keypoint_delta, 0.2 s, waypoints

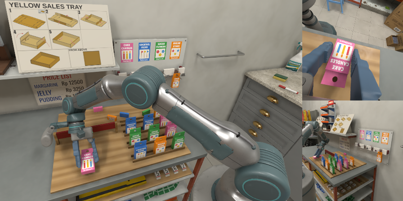R -248 643 430, 18 78 -59, -95 -1 -30, 53. Base. Camera 1507, 4 57 82, 100 -7 0

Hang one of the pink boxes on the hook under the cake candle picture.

R529483504470534542474534562 B501499500
